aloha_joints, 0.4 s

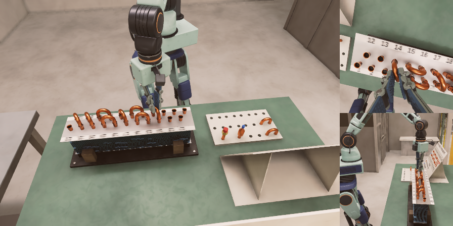R joints 7 32 -31 100 20 54 127, 457 -249 232, 0 1 -100, 13 -99 -1, 12. Torso joints 430. Base. Camera 909 -430 713, -60 32 -73, 48 88 -1
[0.122, 0.554, -0.537, 1.752, 0.345, 0.936, 2.210, 0.08, 0.430, 0.000, 0.000, 0.000]

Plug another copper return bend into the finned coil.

[0.127, 0.568, -0.532, 1.755, 0.354, 0.922, 2.203, 0.04, 0.430, 0.000, 0.000, 0.000]
